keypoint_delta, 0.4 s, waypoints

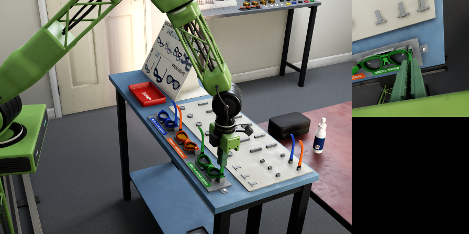R 156 781 1077, 0 100 0, 42 0 -91, 5. Base. Camera 1705, 0 49 87, 100 -1 0

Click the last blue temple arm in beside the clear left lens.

R500497500493500515507500485 B500500500
